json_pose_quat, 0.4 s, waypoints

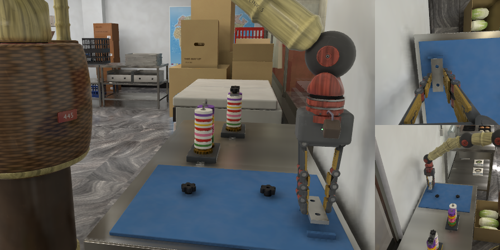R 830 71 56, 0 0 -100, -93 -37 0, 31. Base. Camera 935 -570 361, -51 82 -25, 85 53 0
{"arm": {"position": [0.830, 0.071, 0.056], "rotation": [0.002, -0.827, 0.562, 0.000], "gripper": 0.031}, "base": [0.000, 0.000, 0.000]}

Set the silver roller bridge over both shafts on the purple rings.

{"arm": {"position": [0.711, 0.150, 0.133], "rotation": [0.001, -0.827, 0.562, 0.000], "gripper": 0.000}}
